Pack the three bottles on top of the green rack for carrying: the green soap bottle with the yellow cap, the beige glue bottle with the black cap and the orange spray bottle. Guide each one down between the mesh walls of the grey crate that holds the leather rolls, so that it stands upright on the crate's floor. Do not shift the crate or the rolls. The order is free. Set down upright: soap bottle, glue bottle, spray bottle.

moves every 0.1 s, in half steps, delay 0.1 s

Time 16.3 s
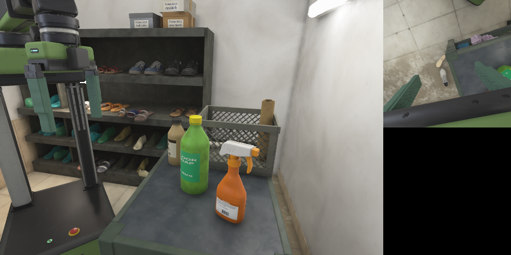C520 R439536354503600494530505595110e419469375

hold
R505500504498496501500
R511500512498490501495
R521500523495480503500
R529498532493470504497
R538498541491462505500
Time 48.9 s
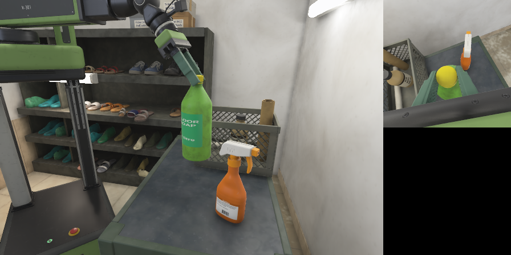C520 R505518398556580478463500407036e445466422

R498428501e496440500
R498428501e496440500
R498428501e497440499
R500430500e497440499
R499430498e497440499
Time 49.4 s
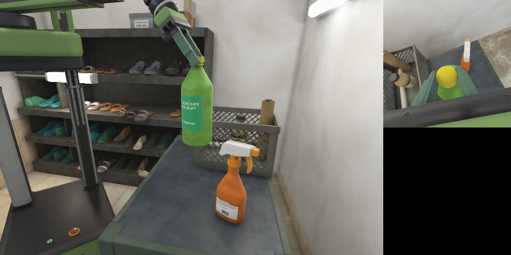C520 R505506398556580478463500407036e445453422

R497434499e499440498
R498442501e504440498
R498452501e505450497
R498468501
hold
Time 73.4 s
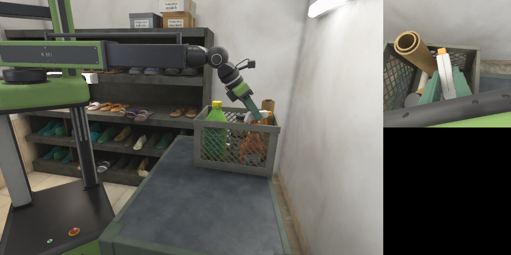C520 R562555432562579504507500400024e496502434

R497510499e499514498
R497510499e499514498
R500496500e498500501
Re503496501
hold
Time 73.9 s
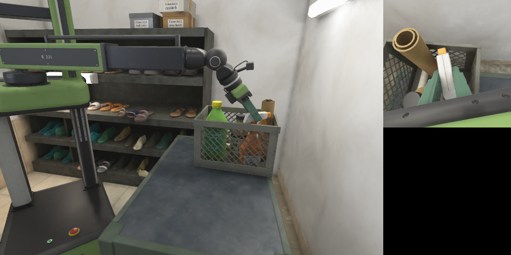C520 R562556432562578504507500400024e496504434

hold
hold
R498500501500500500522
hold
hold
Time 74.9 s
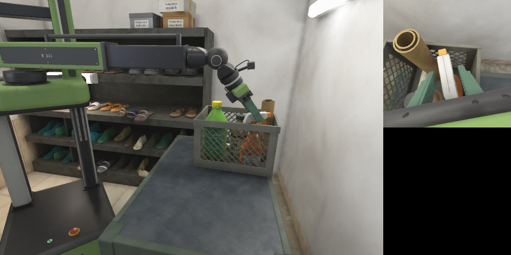C520 R562556432562579504507500400046e496503434

R500474500e499474498
R499454498e499458498
R499438498e495446498
R500428500e493442499
R502428499e493440499
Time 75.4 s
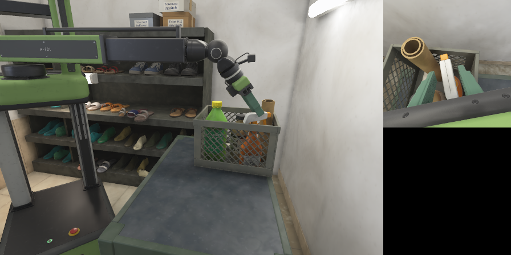C520 R562549432562578504507500400046e496497434

R502430499e496440500
R502432499e497440499
R500434500e498440501
R500434500e498440501
R500432500e497440499
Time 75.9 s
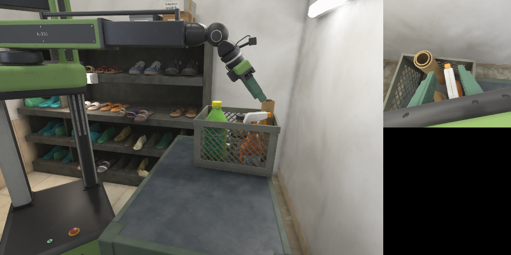C520 R562536432563577504507500400046e495485434

R500436500e500440500
R500446500e507440501
R500462500e507458501
Re504478500
R500494500
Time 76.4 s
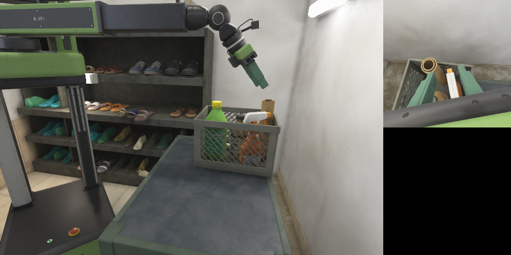C520 R562525432562578504507500400046e496473434

hold
hold
hold
hold
hold
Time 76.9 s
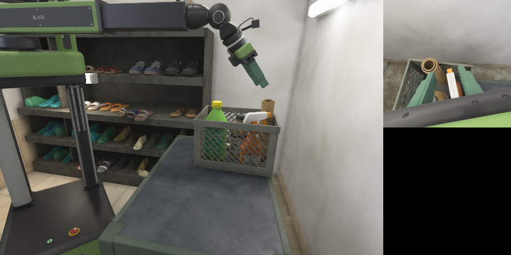C520 R562525432562579504507500400046e496472434

hold
hold
hold
hold
hold
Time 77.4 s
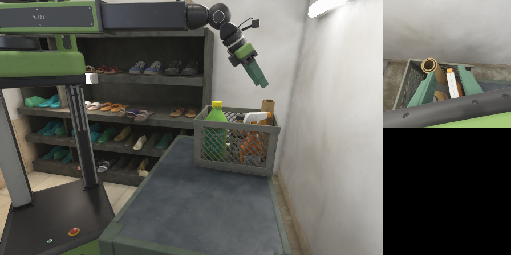C520 R562525432562579504507500400046e496472434

hold
hold
hold
hold
hold
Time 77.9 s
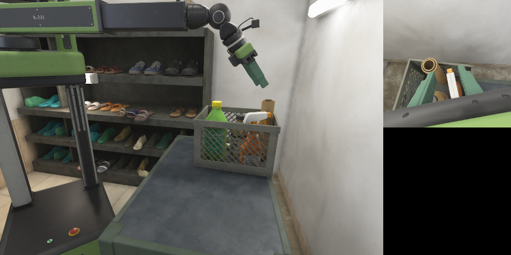C520 R562525432562579504507500400046e496472434

done
